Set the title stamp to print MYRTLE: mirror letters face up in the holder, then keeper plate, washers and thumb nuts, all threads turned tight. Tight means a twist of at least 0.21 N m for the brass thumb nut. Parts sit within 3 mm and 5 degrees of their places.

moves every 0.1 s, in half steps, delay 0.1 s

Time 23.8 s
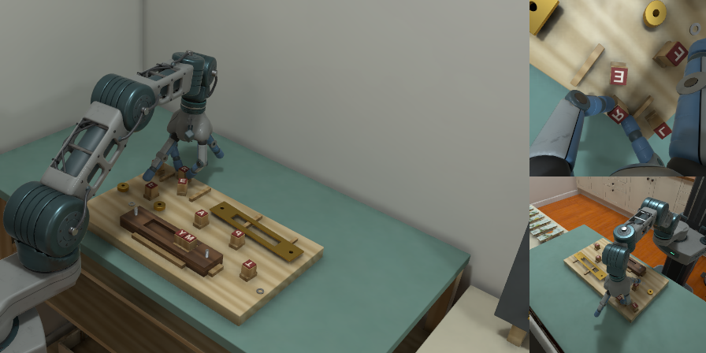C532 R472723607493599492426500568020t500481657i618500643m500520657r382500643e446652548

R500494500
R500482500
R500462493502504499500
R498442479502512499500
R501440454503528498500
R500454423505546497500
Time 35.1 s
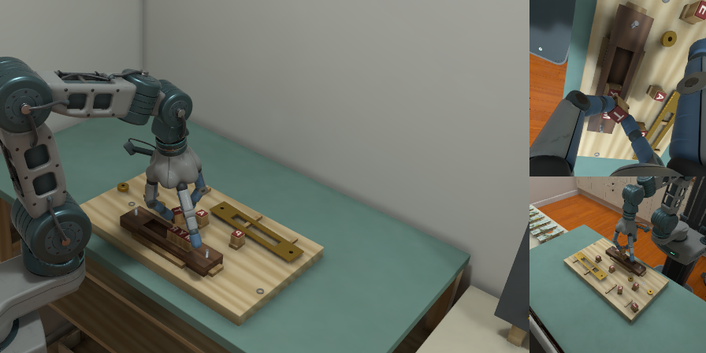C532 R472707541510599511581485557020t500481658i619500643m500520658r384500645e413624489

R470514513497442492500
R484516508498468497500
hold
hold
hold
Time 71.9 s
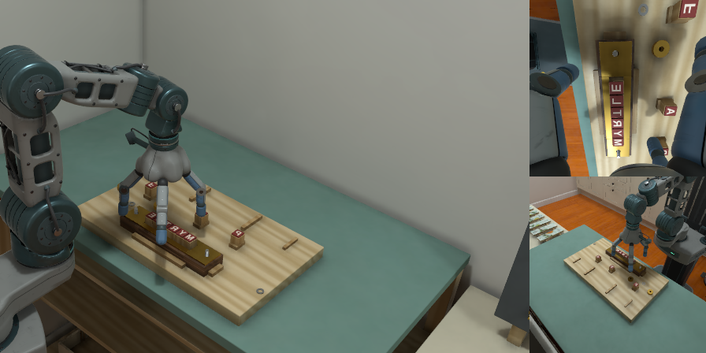C532 R465712548501600500600499509138t500421658i623500639m500578658r375500638e415622502

R475500535500512500500t500511500m500489500
R475500535500512500500t500511500m500489500
R474500534501514502500t500511500m500489500
R474500534501514502500t500511500m500489500
R474500534500514500500t500511500m500489500
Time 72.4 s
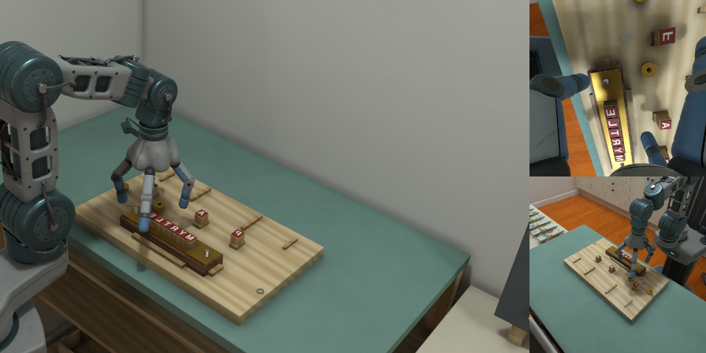C532 R459712557500600500600500497104t500439658i623500638m500562658r376500638e414623507

R474500536502514499500t500511500m500489500
R474500536502514499500t500512500m500488500
R474500534501514502500t500512500m500488500
R474502534501514502500t500513500m500488500
R475500535500514500500t500513500m500487500
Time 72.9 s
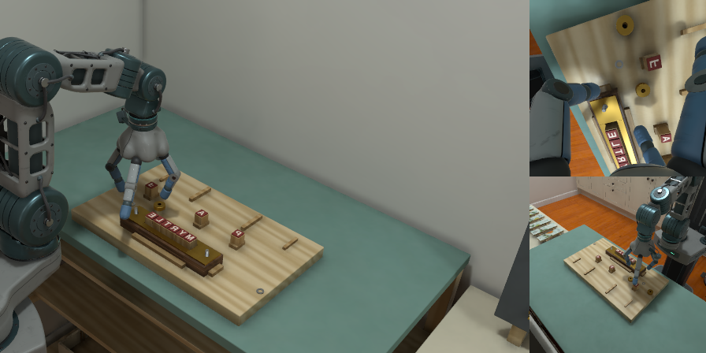C532 R452712567500600500599500483068t500458658i623500638m500545658r376500638e412623512

R474500536500512500500t500513500m500487500
R474500534502512499500t500513500m500487500
R478500531502512499500m500487499
R480500528500510500500t500507499m500492499
R486502519501508502500m500494500
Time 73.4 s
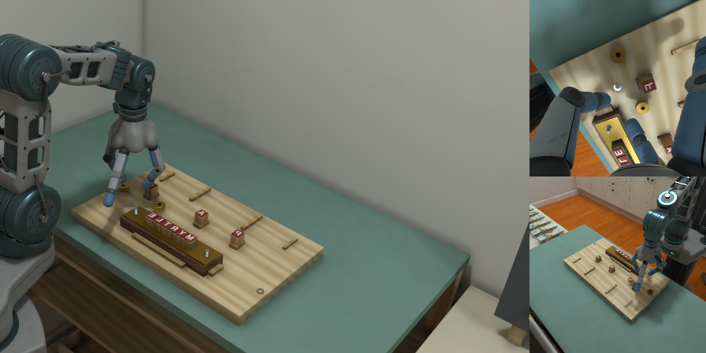C532 R446712576500600500596500472033t500475658i623500638m500527657r376500638e410623517

R492500510m500499499
Rt500506497i498500502m500491496r502500502
R500500500500500500500t500501500i501500499m500497500r501500500
Rt500505498i499500501m500492497r501500501
Rt500509496i494500505m500485493r504500504
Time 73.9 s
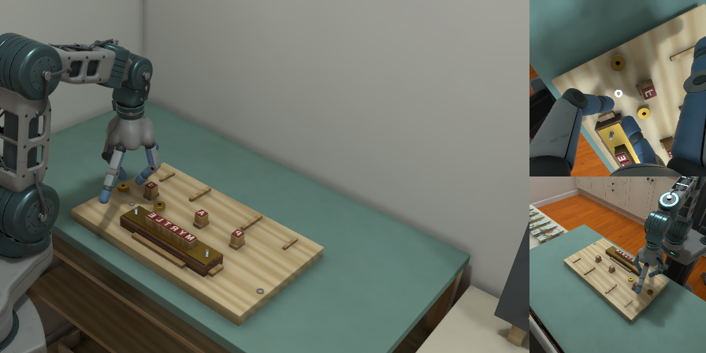C532 R444712577500600500595500470022t500479656i623500639m500520656r377500639e410623518

R500502500t500498501i501500499m500502501r499500499
R500514500t500501500i499500501m500497499r502500502
R502532499t500493503i504500497m500510505r498500498
R502548499t500496502r498500498
R502554499
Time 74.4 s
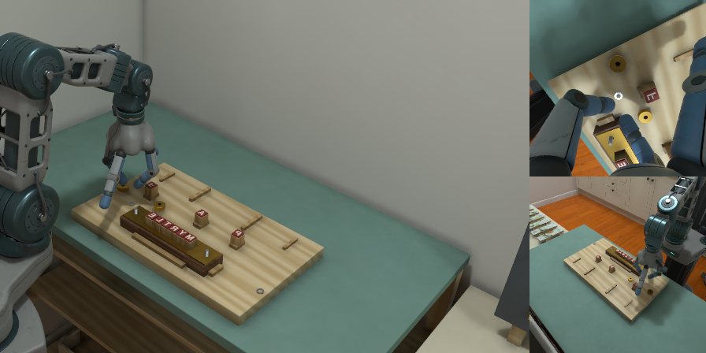C532 R445719577500600500595500470021t500479657i623500639m500520656r377500639e411624520

R500550500
R500540500
R499526498
R500512500
hold
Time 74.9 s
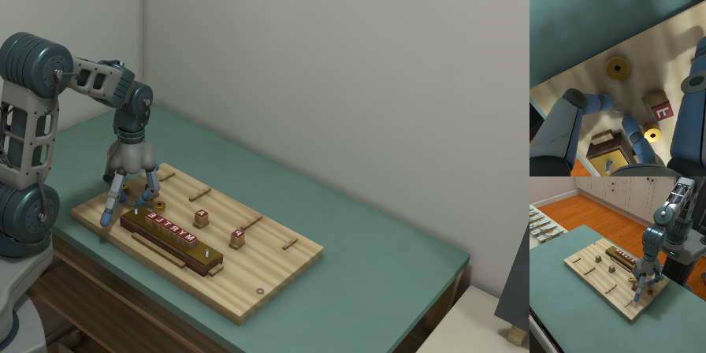C532 R445728577500600500595500470025t500478657i624500638m500522657r376500638e413625524

hold
hold
R500500500t500505500m500496500
hold
Rt500505500m500496500
Rt500505500m500496500
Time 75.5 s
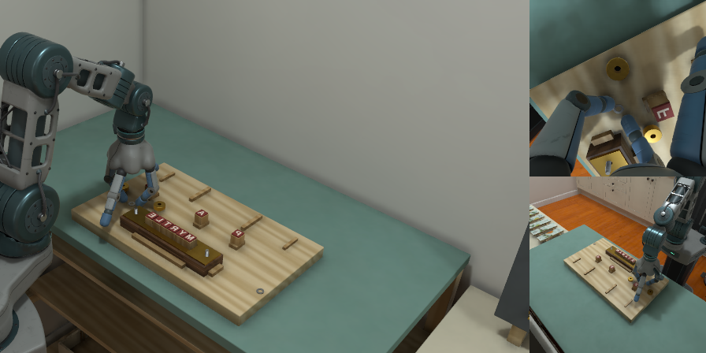C532 R445727577500600500596500470018t500482658i624500638m500519657r376500638e413625524

Rt500505500m500496500
R502500499t500506500m500496501
Rt500506499m500496500
Rt500506499m500495500
Rt500505500m500495500
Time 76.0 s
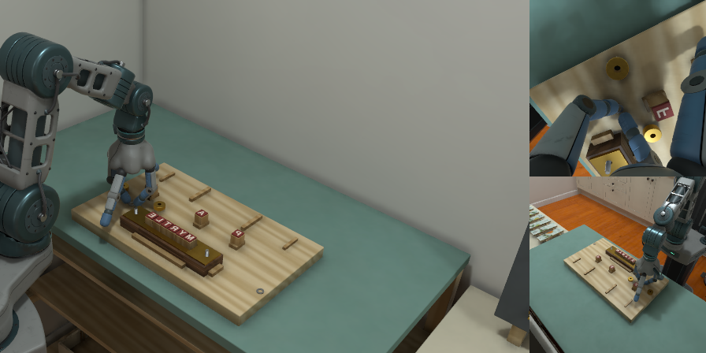C532 R445727577500600500595500470004t500490657i624500638m500513657r376500638e413625524

Rt500504500m500495500
Rm500495500
Rm500498499
Rt500510494i498500502m500484491r502500502
Rt500519488i495500504m500472480r505500504
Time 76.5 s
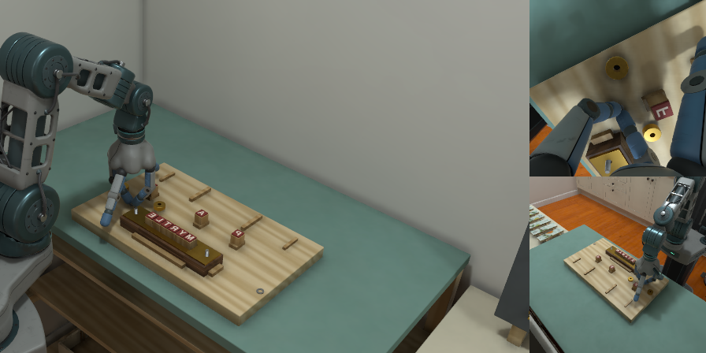C532 R445727577500600500595500470000t500494657i624500638m500509658r376500638e413625524

Rt500524483i493500506m500465472r507500506
Ri493500506r507500506
Ri493500505r507500505
Ri493500505r507500505
Ri493500505r507500505
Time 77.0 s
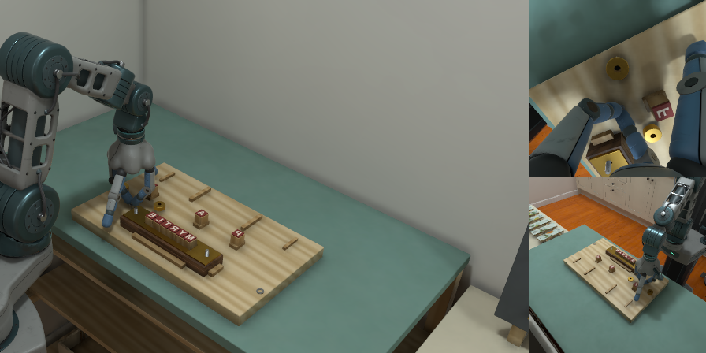C532 R445727577500600500595500470000t500494657i614500647m500509657r386500647e413625524

R500496500i493500505r507500505
R500492500i493500505r507500505
R501484497500502500500i494500504r506500504
R502476492500504500500
R510458475500514500500i499500500r501500500
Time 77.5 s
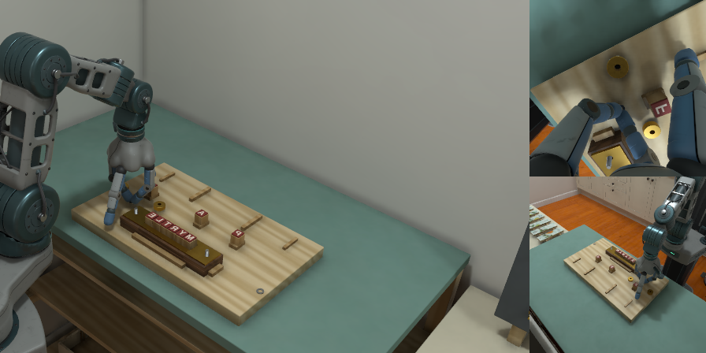C532 R445724576500600500595500469000t500494657i605500653m500509657r395500653e412624522

R515446454500526500500
R521450434500536500500
R523466425498540501500i496500502r503500502
R520484439498534501500i495500503r505500502
R514494460498522501500
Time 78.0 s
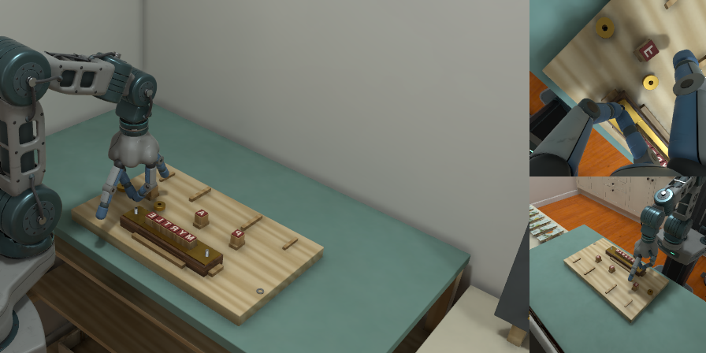C532 R450714561500600501582501443000t500494657i602500654m500509657r398500654e407622509

R506500480497510499500t500521486i497500502m500468476
Rt500516490i498500501m500475483r505500502
R500500500500500500500t500511494m500483490r505500502
Ri500500499r503500502
R500500500i500500499
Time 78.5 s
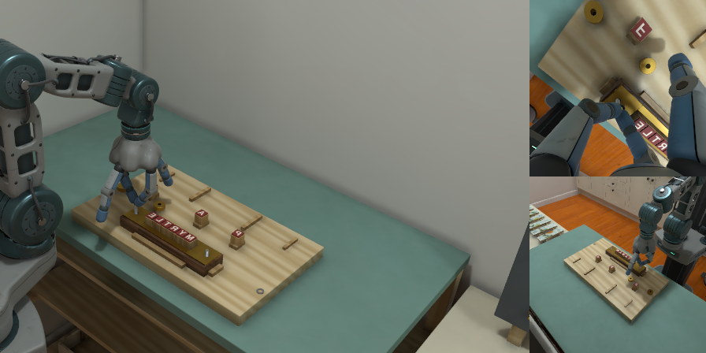C532 R450714558500600500579500439000t500494657i599500656m500509657r404500656e406622507

Ri499500500r499500500
R498504501i498500501
R497508499
R496508498
R499506498
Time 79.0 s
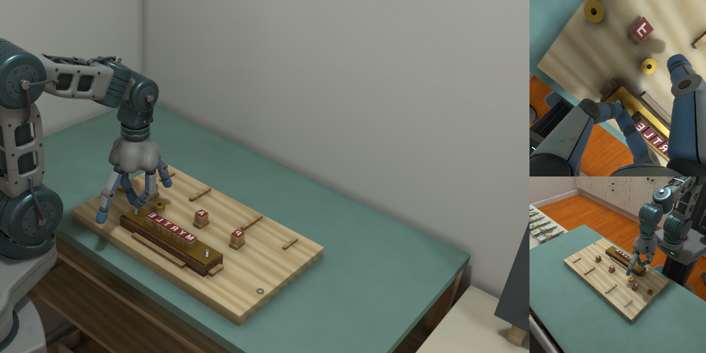C532 R450715558500600500579500439000t500494657i597500656m500509658r403500656e406622508

R500506500
R500508500
R500508500
R500508500
R500506500
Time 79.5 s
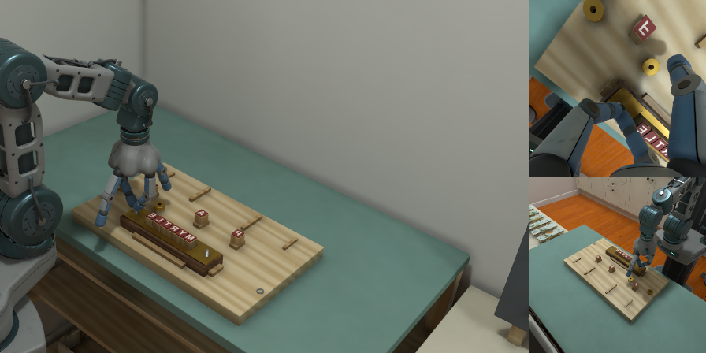C532 R450717558500600500579500439000t500494657i597500656m500509657r403500656e407622508

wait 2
Ri501500500r499500499
Rt500505496i507500496m500489493r492500496
Rt500494499i517500490m500502498r483500490
Rt500487501i525500483m500511500r482500489
Rt500486501i518500488m500512501r486500490
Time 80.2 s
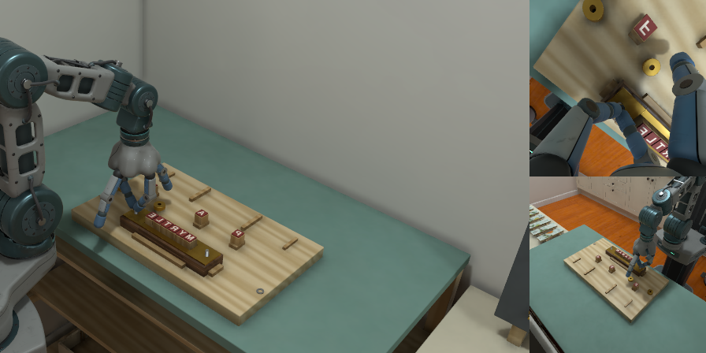C532 R450717558500600500579500439000t500492656i607500651m500509656r393500651e407622508

Ri512500491r487500490
Ri505500495
Rt500499500r493500494
R502498499
R503488498
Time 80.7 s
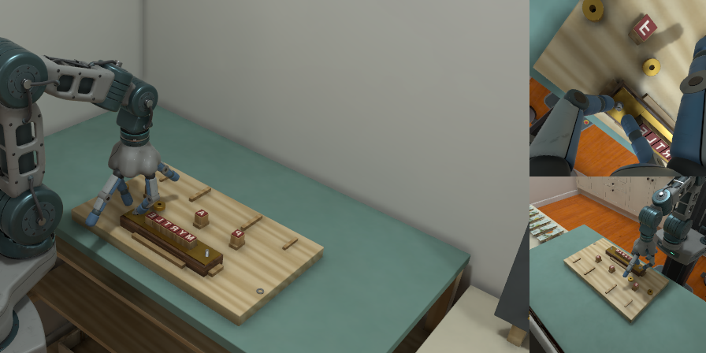C532 R450717558500600500579500439022t500479657i623500639m500520657r377500639e407622508

R508478495500496500500t500498500m500502500
R527472480500484500500
R550472467500474500500m500502500
R575482451500462500500
R590496441500454500500
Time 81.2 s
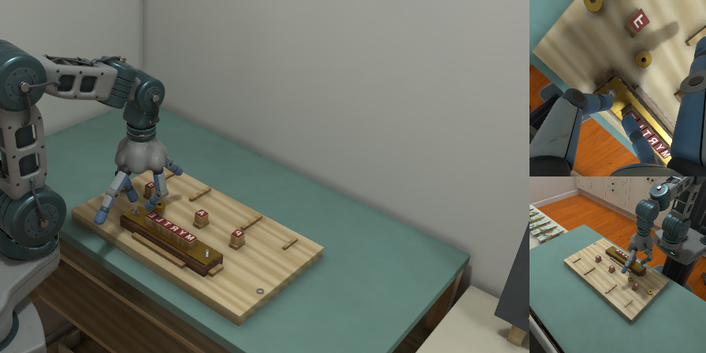C532 R457712553500600501587500451025t500478657i624500638m500522658r376500638e410622504

R599502435500450500500
R599504435499448498500
R598504434499448498500
R598504434499448498500
R598504434500448500500
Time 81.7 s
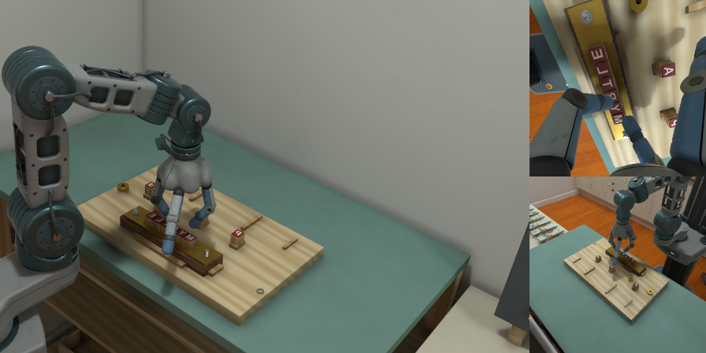C532 R483712536500600500600500496026t500477657i624500638m500522658r376500638e426623500

R599506435500448500500
R599506435499450498500
R597504436499450498500
R593504437499452498500
R584504442501456497500
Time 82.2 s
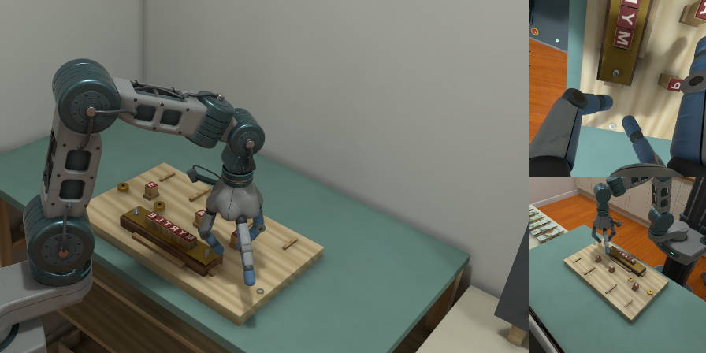C532 R509713518499600500591501542026t500477657i624500638m500522658r376500638e447625495

R564502458501466497500
R538500475499478498500
R517500489499490498500
R505502497
hold
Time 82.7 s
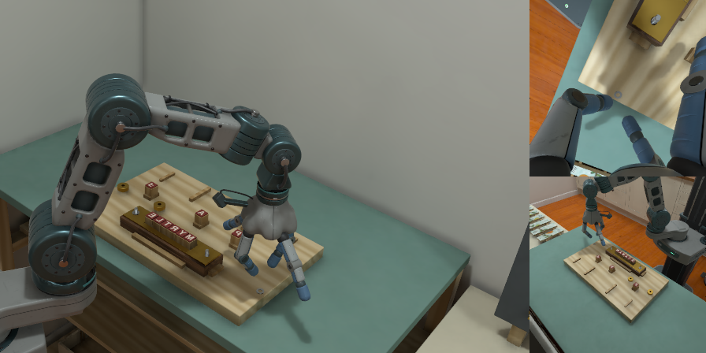C532 R521714510500600500579500561026t500477657i624500638m500522658r376500638e454627492

hold
hold
hold
R500512500
R500528500
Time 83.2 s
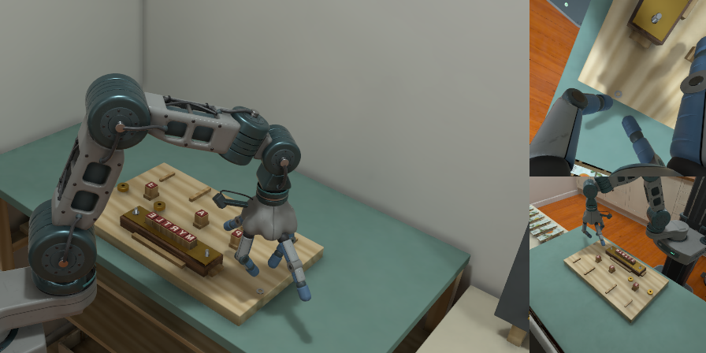C532 R521715510501600500579500561026t500477657i624500638m500522658r376500638e454627492

R500544500501500502500
R500550500
R500546500
R500536500
R500522500
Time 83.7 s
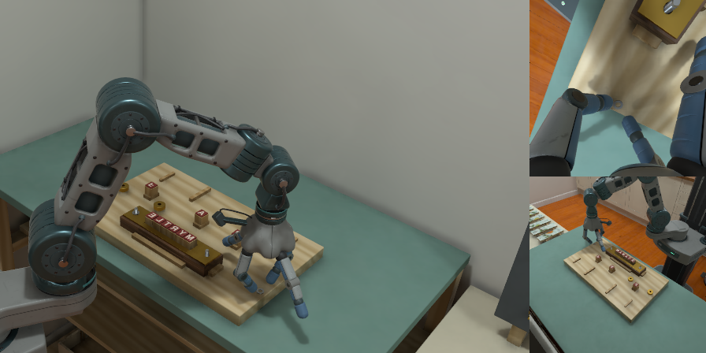C532 R521726510500600500579500561026t500477657i624500638m500522658r376500638e458629493

R500510500
R500504500
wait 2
Rt500505500m500495500
hold
Rt500505500
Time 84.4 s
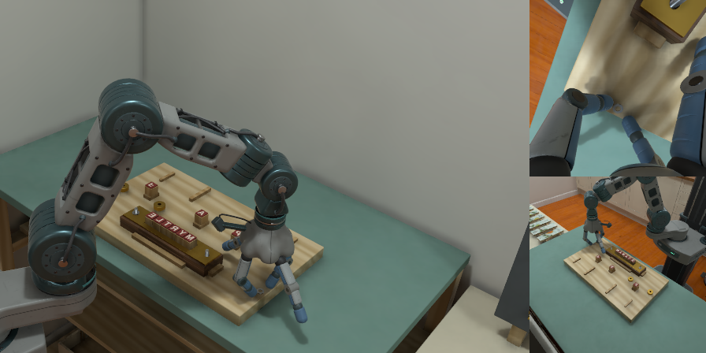C532 R521727510500600500579500561023t500480657i624500638m500522658r376500638e459629493

Rt500505500m500494499
Rt500505500m500494499
Rt500505500m500494499
Rt500505500m500495500
Rt500505500m500495500
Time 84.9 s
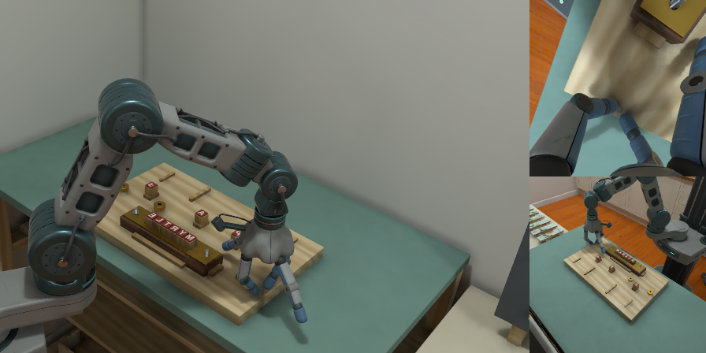C532 R521727510500600500579500561009t500487658i624500638m500515657r376500638e459629493

R501500502t500506500m500495500
Rt500506499m500495500
Rm500495500
Rm500499499
Rt500511494i499500501m500485491r501500502
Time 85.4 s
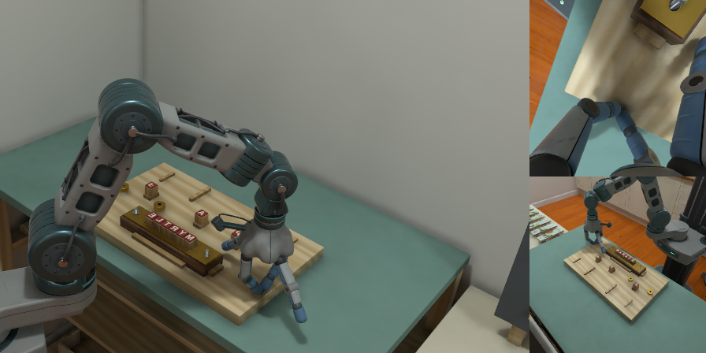C532 R521727510500600500579500561000t500493658i624500638m500509658r376500638e459629493

Rt500520488i495500504m500473481r504500503
Rt500524483i493500506m500465473r507500506
Ri493500506
Ri493500505r507500505
Ri493500505r507500505
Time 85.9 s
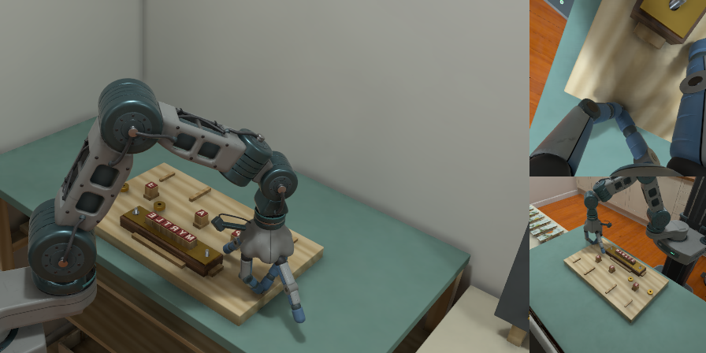C532 R521727510500600500579500561000t500494657i617500644m500509657r382500643e459629493

R500498500i493500505r507500505
R500494500i493500505r507500505
R500486500i493500505r507500505
R500478500i494500504r507500504
R497462502500492500500i497500502r507500504
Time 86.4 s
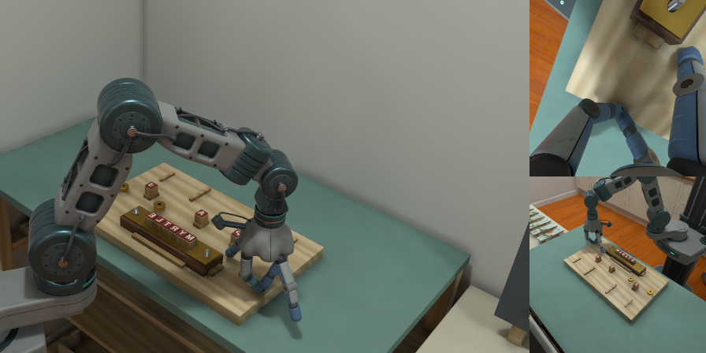C532 R521725510500600500579500561000t500494657i607500652m500509657r392500650e458629493

R490446507500480500500i500500499r508500504
R476446514500456500500i501500499
R459462522500426500500i499500500r505500503
R447482528498404501500i495500502
R440494532498394501500
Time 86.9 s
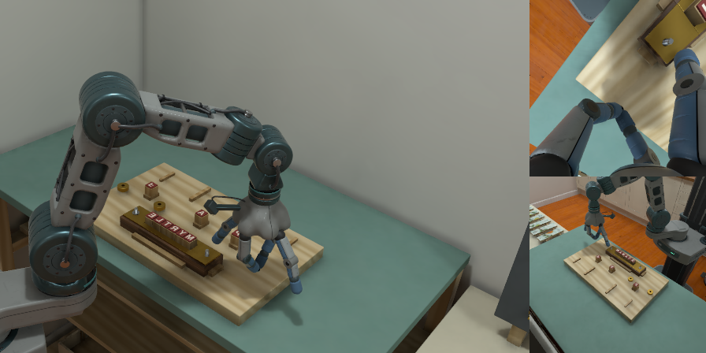C532 R514714514500600500548499588000t500495657i605500652m500509657r401500655e449625491

R438498533500388500500i495500503
R438500533500386500500i496500502r501500500
R440500532500390500500
R443500533498396501500
R453500526499412503500
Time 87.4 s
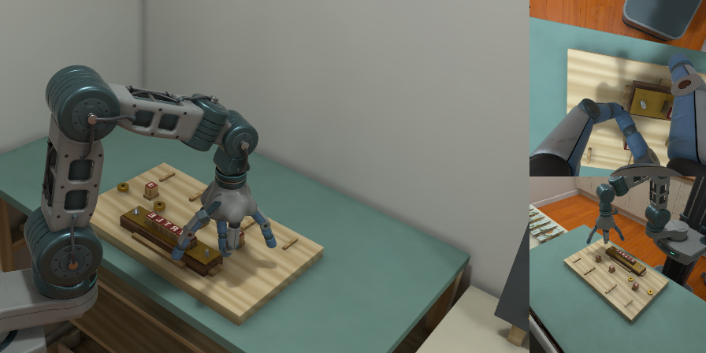C532 R498714523501600500451500587000t500495657i598500656m500509657r403500656e439623488

R466500518499438503500
R482500509501466502500
R493500504
R498500501500498500500
hold
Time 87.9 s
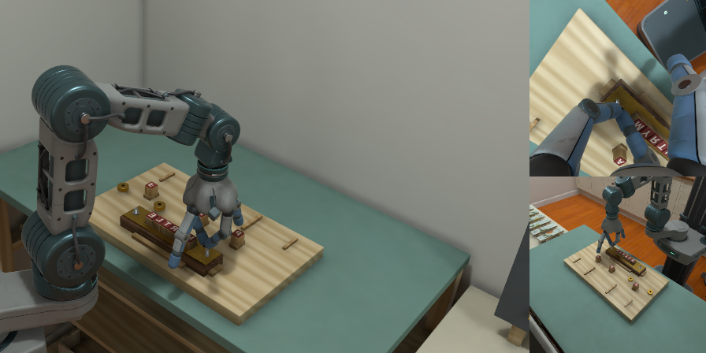C532 R492714526500600500421500561000t500495657i597500656m500509657r403500656e437623487

hold
R503504501
R503508501
R503510501
R502508499
